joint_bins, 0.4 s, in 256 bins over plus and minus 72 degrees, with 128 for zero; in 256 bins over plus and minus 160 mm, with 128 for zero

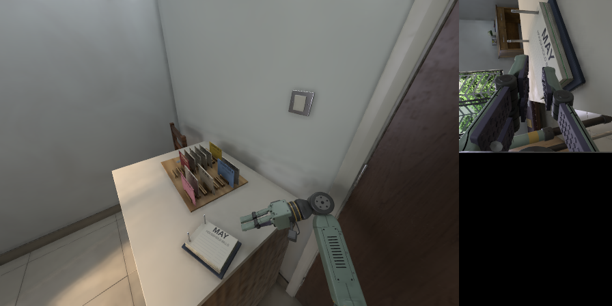R joints 74 46 -63 111 126 -101 27, 577 24 80, -26 91 -32, 16 -29 -94, 14. Torso joints 617. Base. Camera 245 18 552, 85 17 -50, 20 -98 0

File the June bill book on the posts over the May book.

116 138 135 134 113 138 122 30 128 128 128 128
